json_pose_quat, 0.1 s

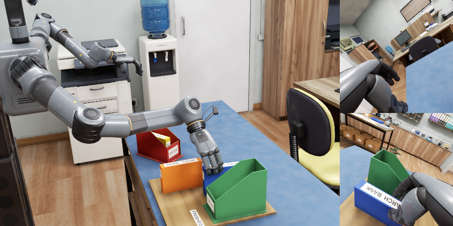R 640 -471 114, 24 -3 -97, -8 -100 1, 22, tips 17 26 123, 25 64 125, 6 64 124, -14 64 121. L 514 295 252, 32 8 -94, -91 -24 -33, 51, tips 17 -13 124, 27 -81 125, 6 -81 125, -16 -81 121. Base. Camera 217 -1538 765, 23 90 -36, 96 -27 -6
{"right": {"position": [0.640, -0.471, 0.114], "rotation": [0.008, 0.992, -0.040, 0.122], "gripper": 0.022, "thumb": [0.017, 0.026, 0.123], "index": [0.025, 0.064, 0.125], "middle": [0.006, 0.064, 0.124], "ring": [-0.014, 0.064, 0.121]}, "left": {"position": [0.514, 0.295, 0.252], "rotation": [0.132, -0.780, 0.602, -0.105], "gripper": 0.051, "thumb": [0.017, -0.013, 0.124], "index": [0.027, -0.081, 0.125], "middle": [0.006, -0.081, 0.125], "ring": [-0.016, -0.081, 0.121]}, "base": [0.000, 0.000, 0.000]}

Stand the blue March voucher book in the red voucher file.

{"right": {"position": [0.640, -0.471, 0.132], "rotation": [0.007, 0.989, -0.040, 0.140], "gripper": 0.007, "thumb": [0.021, 0.064, 0.106], "index": [0.023, 0.040, 0.115], "middle": [0.006, 0.052, 0.119], "ring": [-0.014, 0.059, 0.120]}}
